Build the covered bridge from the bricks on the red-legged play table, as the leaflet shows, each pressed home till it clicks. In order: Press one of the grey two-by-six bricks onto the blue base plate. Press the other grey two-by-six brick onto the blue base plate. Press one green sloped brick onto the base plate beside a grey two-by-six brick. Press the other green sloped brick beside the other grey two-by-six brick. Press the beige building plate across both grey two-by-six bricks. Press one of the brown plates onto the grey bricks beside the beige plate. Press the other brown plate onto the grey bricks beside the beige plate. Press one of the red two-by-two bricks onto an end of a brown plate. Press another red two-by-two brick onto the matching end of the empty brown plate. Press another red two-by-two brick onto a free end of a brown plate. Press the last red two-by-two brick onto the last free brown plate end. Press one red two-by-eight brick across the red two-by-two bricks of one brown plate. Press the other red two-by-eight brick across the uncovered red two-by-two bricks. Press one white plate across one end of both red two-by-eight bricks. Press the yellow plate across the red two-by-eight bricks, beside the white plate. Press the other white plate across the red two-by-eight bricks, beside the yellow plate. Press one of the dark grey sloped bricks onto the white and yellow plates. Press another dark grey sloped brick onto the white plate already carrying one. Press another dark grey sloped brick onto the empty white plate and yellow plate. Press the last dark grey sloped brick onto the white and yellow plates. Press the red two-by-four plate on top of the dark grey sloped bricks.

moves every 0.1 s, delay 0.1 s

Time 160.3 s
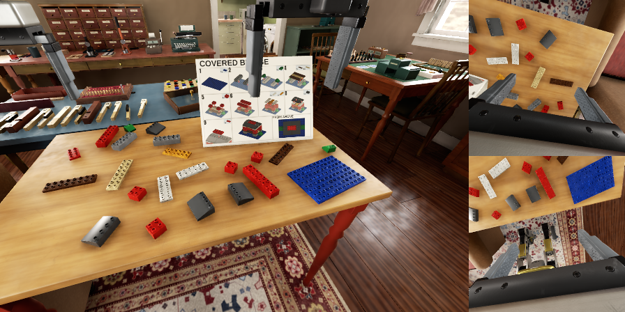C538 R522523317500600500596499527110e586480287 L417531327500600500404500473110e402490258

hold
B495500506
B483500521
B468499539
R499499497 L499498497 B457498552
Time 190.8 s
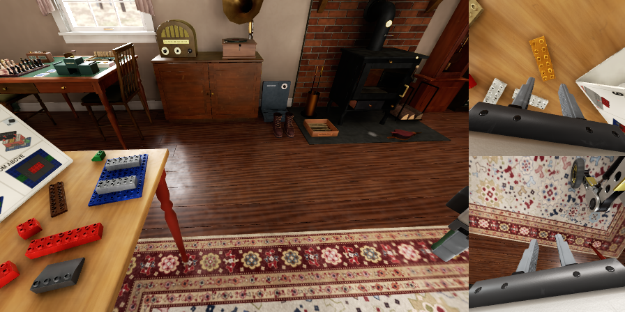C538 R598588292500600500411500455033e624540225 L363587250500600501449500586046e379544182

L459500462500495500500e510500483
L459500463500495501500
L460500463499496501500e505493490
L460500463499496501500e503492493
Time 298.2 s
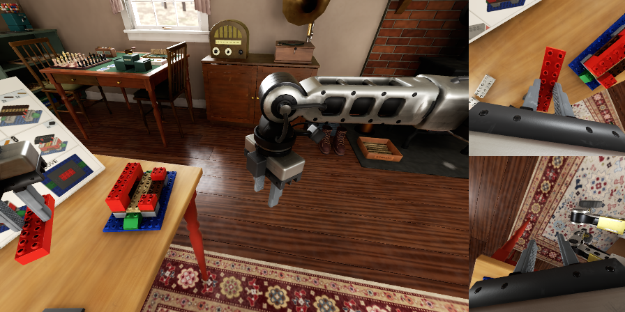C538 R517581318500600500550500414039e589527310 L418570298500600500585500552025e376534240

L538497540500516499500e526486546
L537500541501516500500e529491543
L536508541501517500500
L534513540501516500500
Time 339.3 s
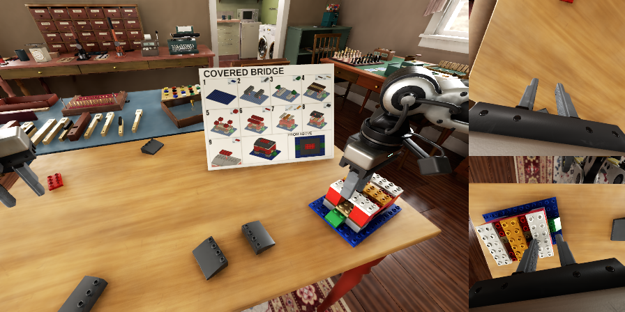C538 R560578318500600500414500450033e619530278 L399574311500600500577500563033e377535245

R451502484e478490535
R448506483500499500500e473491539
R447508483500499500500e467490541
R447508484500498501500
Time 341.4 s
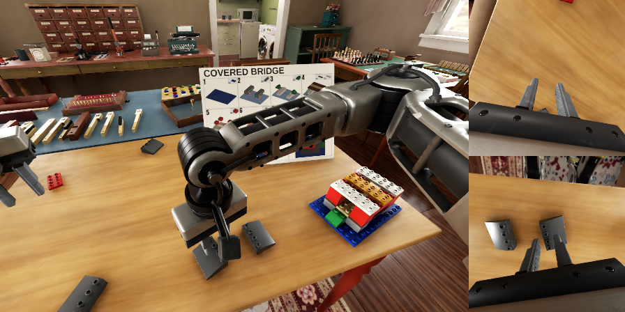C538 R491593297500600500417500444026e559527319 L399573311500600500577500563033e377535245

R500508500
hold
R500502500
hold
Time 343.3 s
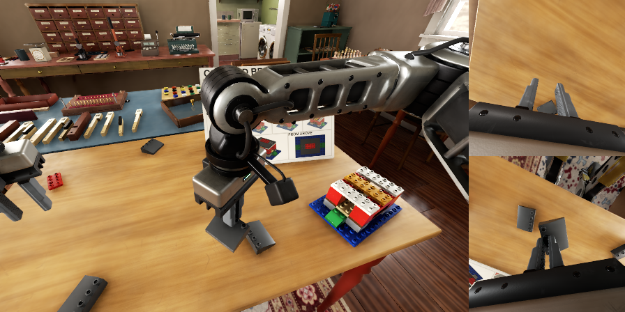C538 R502573301499600500442500418009e570520316 L408575303500600500587500549033e376536241

R547495516500481500500e550503479 L519504483500511500500
R548499516500481499500 L519504483499511500500
R548500516500481499500 L519504483499510500500
R548501517500481500500 L519504483500510499500
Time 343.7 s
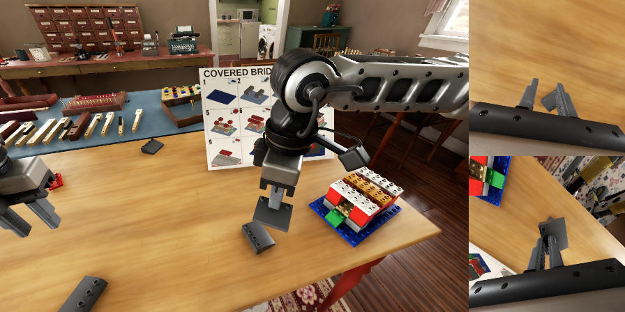C538 R522571307500600500467500406009e592521308 L416577296499600500594501535033e375537239

R548500517500481500500 L519504483500511499500
R548500516500481499500 L519503483500511500500
R548500517501481499500 L520504483500511500500
R548500517501481500500 L520505483500510500500
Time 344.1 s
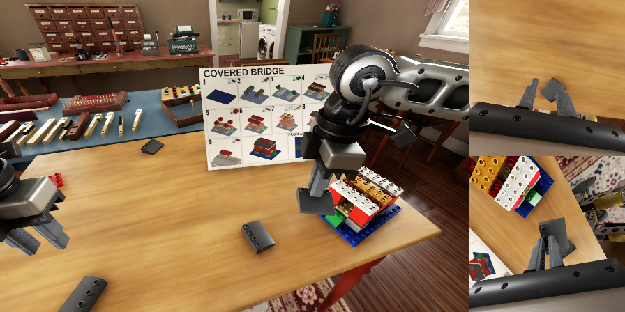C538 R543572314500600500494500400009e609526293 L424579289500600501598500519033e375538238

R548500516500481500500 L519506483499510500500e501498503
R548500516500480499500 L518506484499511500500e501498504
R548500517500480499500 L518507484500511500500e502503504
R547501517501481500500 L517509485500510500500e502505505
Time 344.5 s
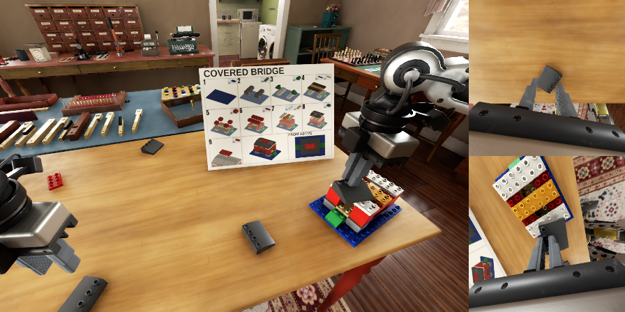C538 R563571321500600500522500402009e619529279 L432581282499600500600501504033e375537239

R545503516501482500500 L513510488500508500500
R541505514500483500500 L509510492500506500500
R530505510500487499500 L505507496500505499500
R518507506500491499500 L502506498
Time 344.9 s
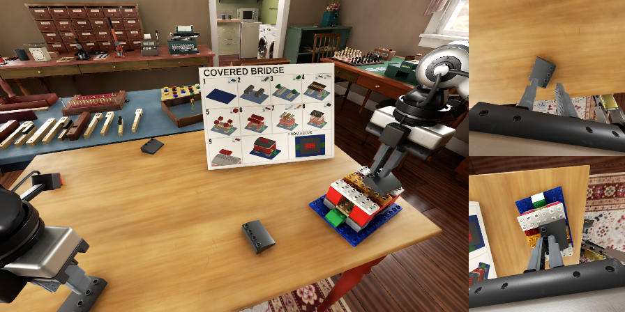C538 R582572327499600500545500411009e623531270 L438585277499600501600501492033e376539241

R508505503 L500504499500501500500
hold
hold
hold
hold
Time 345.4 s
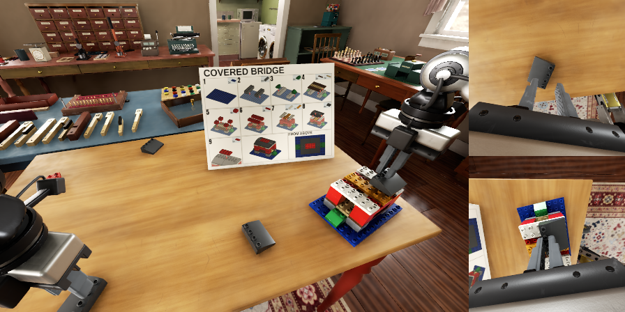C538 R585574328500600500550500413009e623532268 L438586277500600501600500490033e376540240

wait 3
R500502499
R501503498
R501504498500501500500
R500504499
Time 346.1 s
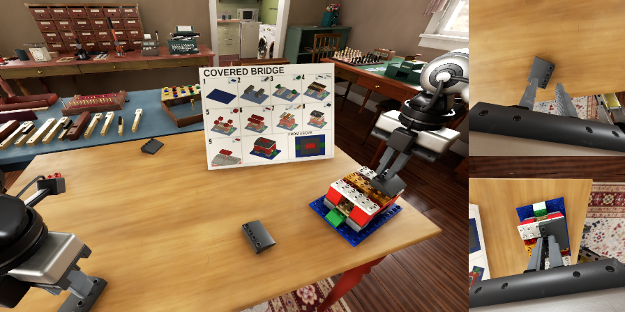C538 R585575328500600500550500413009e624532268 L438586277500600501600500490033e376540240

hold
hold
R499501499
R498501498
R500501498
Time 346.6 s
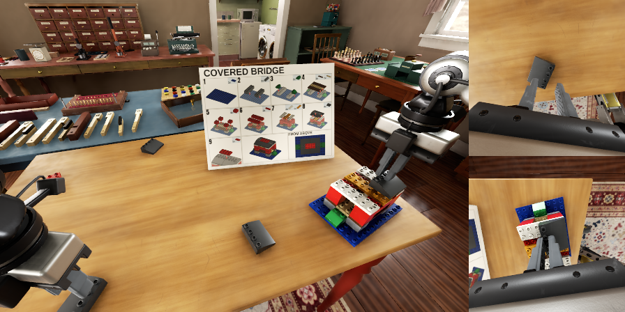C538 R585575327500600500549500413009e624532268 L438586277500600501600500490033e376540240

R502501499
R503501501
R502501502
R500500503
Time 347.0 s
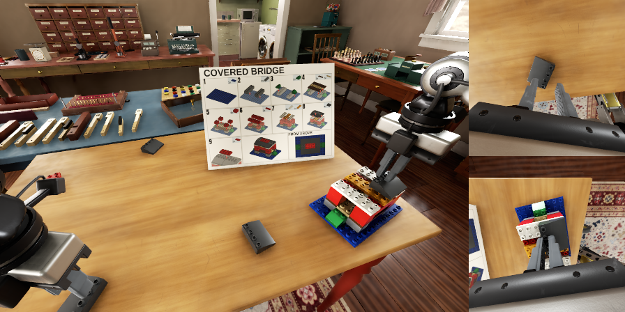C538 R585576327500600500550500413009e624532267 L438586277500600501600500490033e376540240

R498500502
R497500500
R498500498
hold
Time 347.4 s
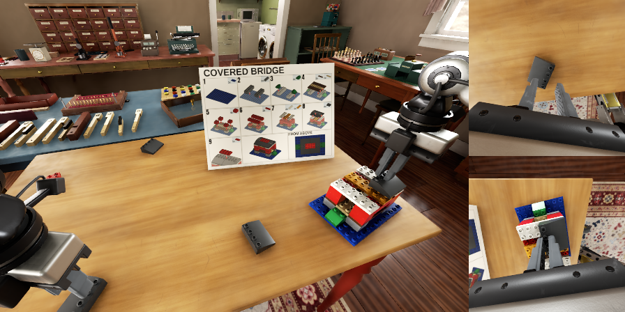C538 R585576328500600500549500413009e623532268 L438586277500600501600500490033e376540240

hold
R500500499
hold
hold
R500500500500500500510
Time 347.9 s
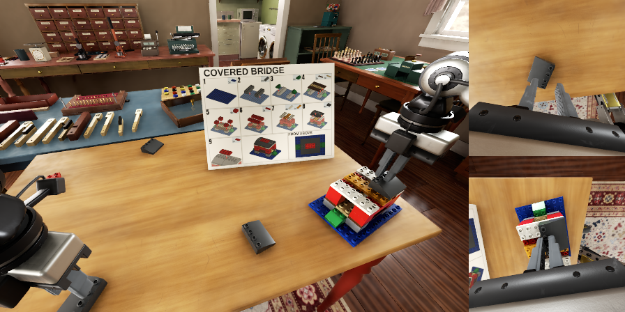C538 R585576327500600500549500413009e624532267 L438586277500600501600500490033e376540240

R500500500500500500506
hold
hold
R500499500
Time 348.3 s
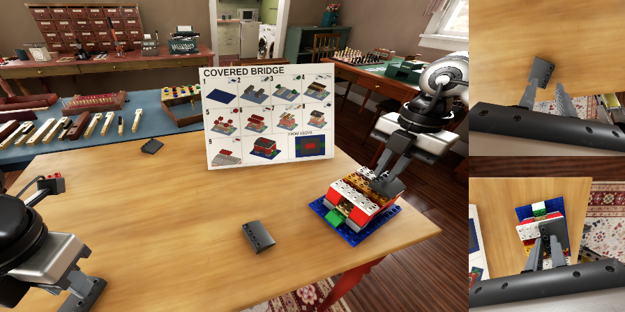C538 R585576327500600500549500413015e624532267 L438586277500600501600500490033e376540240

R500496500
R500493500
R500491500
R504494495
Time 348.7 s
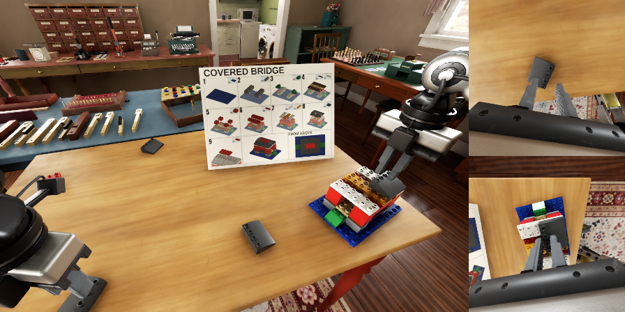C538 R585574327500600500549500413015e624532268 L438586277500600501600500490033e376540240

R511501483
R514510479
R509517487
R503519496 L500500500
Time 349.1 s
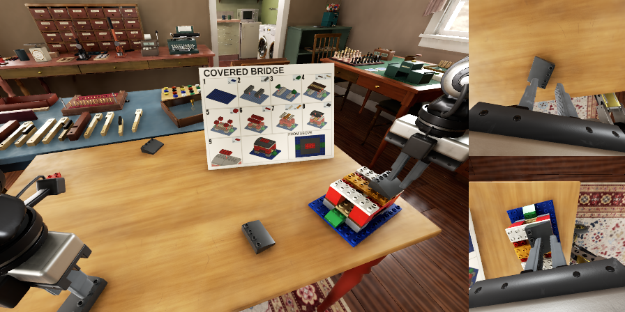C538 R589575321500600500549500413015e625532261 L438586277500600501600500490033e376540240

R500517500
R500518499
R500518499
R500513499
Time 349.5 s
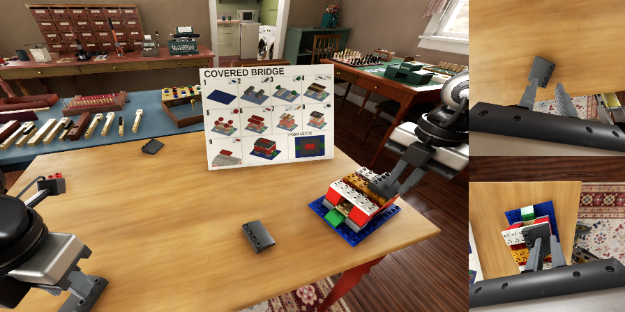C538 R589578322500600503549503413014e626532259 L438586277500600501600500490033e376540241

R500506499
R500502499
hold
R500502500
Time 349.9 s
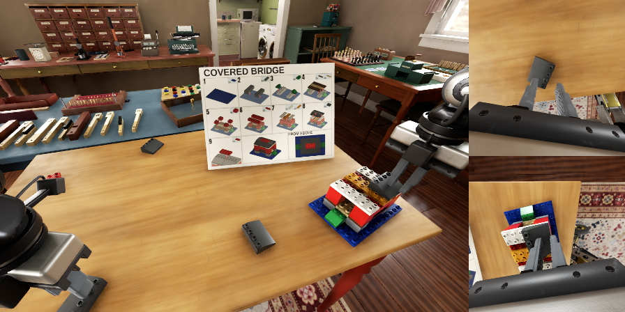C538 R589577321500600501549501413015e626532259 L438586277500600501600500490033e376540240

R500502500499500500500
hold
R498498500499501500500 L500500500500500500493
R495489499499504500500
R488485498500509500500 L500501500500501500500
